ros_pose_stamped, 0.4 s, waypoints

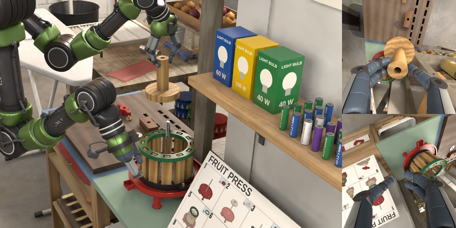R 330 -479 1031, 48 22 -85, 13 94 31, 22, tips 0 -20 145, 12 19 147, -12 19 146. L 573 -121 1161, 0 0 -100, 99 11 0, 30, tips 0 23 144, 12 -24 146, -12 -25 146. Base. Camera -115 -1528 1773, 41 79 -46, 90 -44 3
right_pose: {position: {x: 0.3299, y: -0.4787, z: 1.0313}, orientation: {x: 0.101, y: 0.957, z: 0.138, w: 0.234}}
right_gripper: {position: 0.0216}
right_thumb: {thumb_x: 0.0000, thumb_y: -0.0199, thumb_z: 0.1449}
right_index: {index_x: 0.0115, index_y: 0.0188, index_z: 0.1467}
right_middle: {middle_x: -0.0115, middle_y: 0.0189, middle_z: 0.1464}
left_pose: {position: {x: 0.5726, y: -0.1209, z: 1.1607}, orientation: {x: -0.669, y: -0.743, z: -0.002, w: 0.000}}
left_gripper: {position: 0.0305}
left_thumb: {thumb_x: 0.0000, thumb_y: 0.0232, thumb_z: 0.1441}
left_index: {index_x: 0.0115, index_y: -0.0241, index_z: 0.1462}
left_middle: {middle_x: -0.0115, middle_y: -0.0246, middle_z: 0.1465}
base: {forward: 0.0000, left: 0.0000, turn_left: 0.000}

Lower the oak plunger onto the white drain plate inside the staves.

right_pose: {position: {x: 0.3297, y: -0.4785, z: 1.0314}, orientation: {x: 0.101, y: 0.957, z: 0.139, w: 0.234}}
right_gripper: {position: 0.0215}
right_thumb: {thumb_x: 0.0000, thumb_y: -0.0200, thumb_z: 0.1449}
right_index: {index_x: 0.0115, index_y: 0.0184, index_z: 0.1466}
right_middle: {middle_x: -0.0115, middle_y: 0.0185, middle_z: 0.1463}
left_pose: {position: {x: 0.5298, y: -0.2645, z: 1.2180}, orientation: {x: -0.737, y: -0.676, z: 0.000, w: -0.001}}
left_gripper: {position: 0.0153}
left_thumb: {thumb_x: 0.0000, thumb_y: 0.0022, thumb_z: 0.1361}
left_index: {index_x: 0.0115, index_y: -0.0042, index_z: 0.1392}
left_middle: {middle_x: -0.0115, middle_y: -0.0042, middle_z: 0.1395}
base: {forward: -0.0001, left: -0.0001, turn_left: 0.000}
